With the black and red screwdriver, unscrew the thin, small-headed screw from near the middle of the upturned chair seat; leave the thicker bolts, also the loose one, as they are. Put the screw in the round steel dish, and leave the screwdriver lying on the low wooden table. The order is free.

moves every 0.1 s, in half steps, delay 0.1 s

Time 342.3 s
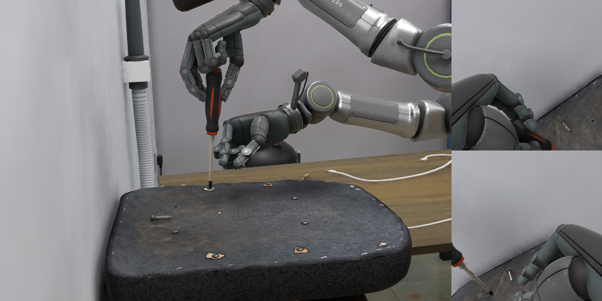C513 R496584595467544416407498536016t517531650i521578653m504552605r488549575l475547567e622576644 L489548578493598482599509513016t518461648i528431648m508424649r488449567l474450560e587534553

Rt502466496i506535494m503565531r500500502
Rt502479495i504518495m500541507r500500502l500500502
Rt500491498i502507498m500517500l500500502
Rm500506500r500499502
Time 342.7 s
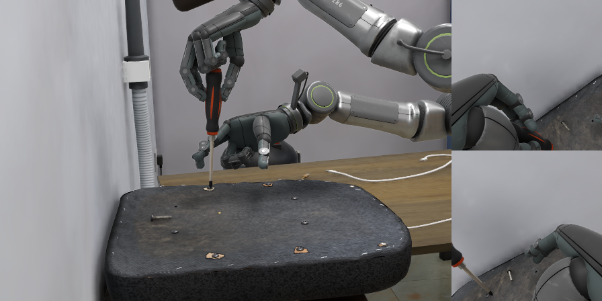C513 R496584595467544416407498536114t518488647i528621649m508621649r488549577l474547570e622576644 L489548578493598482599509513016t518461647i527431648m508424649r488449567l474450560e587534553

Rt500504501i501501500m500499500 Lt497479493i501500500m499518492
R511488511494500502500t500509502i500495502m500493500
R522474528487498505500t500512501i500491501m500490499 Lt497480493
R537456550475498508500t500512500i500489501m500489500 Lt498481494i499505498m499517493
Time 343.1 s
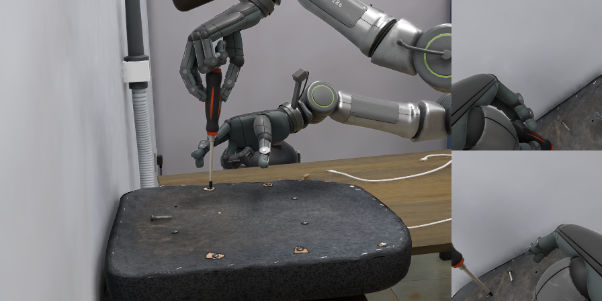C513 R496583596467542416407498536110t518492648i529622649m507619649r488548579l474547571e622576645 L489548578493598482599509513016t518461648i528431648m507424649r488449567l474450560e587534553

R548440567466496512500t500511500i500490500m500489500
R557432576460496512500t500510500i500491500m500489501 L511496511500502500500
R558428580458494515500t500510500i500490499m500489500 L520496524502506499500i499502499m500517492
R553434573462494513500t500511500i500490500m500489500 L532496543503510497500
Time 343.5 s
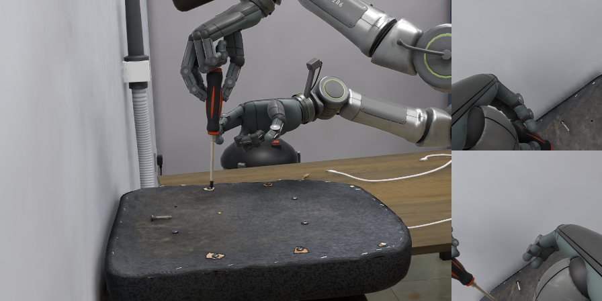C513 R504573607466523409406499535083t518506648i529609650m507605649r488548579l474547571e628584653 L490548579493598483599509512015t517461648i528433647m506424649r488449567l474450560e587534553

R546444561466496512500t500511500i500490500m500489500 L540494557505512496500
R535456544473496509500t500510500i500490500m500489500 L546494566505514496500
R525468531481498506500t500510500i500490500m500489500 L549496569507514495500
R516480517t500508500i500489500m500495500 L550496570506516493500
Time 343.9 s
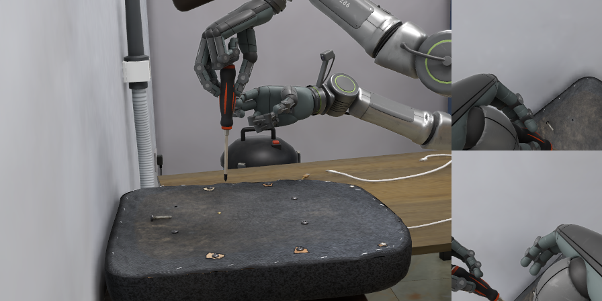C513 R512563617467503406406500533057t518519648i529596649m507591649r488548579l474547571e635590662 L497548589494599486600507505016t517461648i527433647m507424649r488449567l474450560e589537557

Rt500502500i500495500m500496500 L549496569506516493500
R505494502498498501500t500502500i500495500 L545496564504514494500
Rt500502499m500497499 L539496553505512496500
R502498499t500499500i500499500m500499500 L531496539505508496500
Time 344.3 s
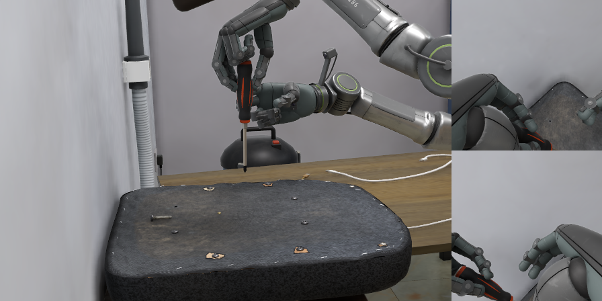C513 R513561619468500405405500532045t518524648i529587649m507586649r488548579l474547571e636591664 L505548601496599489600503496016t517461648i527433647m507424649r488449567l474450560e592539562

Rt500499500i500499500 L521496526503506497500
Rt500500501 L514498514
Rt500502500
hold
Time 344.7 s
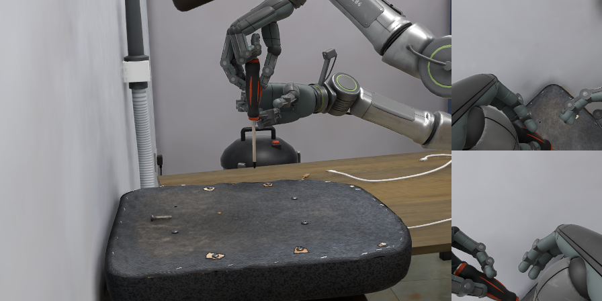C513 R513561619468500405405500532043t518524648i529586649m507585649r488548579l474547571e636591664 L508547606498600491600502493016t517461648i527433647m507424649r488449567l474450560e593539565

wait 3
L501496497
hold
hold
L501496497
hold
hold
R495500472
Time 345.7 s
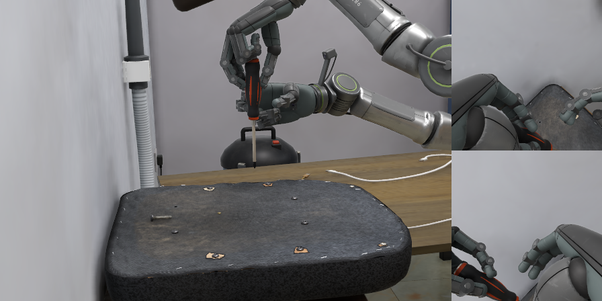C513 R513561619468500405405500532042t518526648i529586649m507585649r488548579l474547571e636591664 L508547606498600491600501493016t517461648i527433647m507424649r488449567l474450560e593539565

R490502448
R486502434
R488502442
R492500458
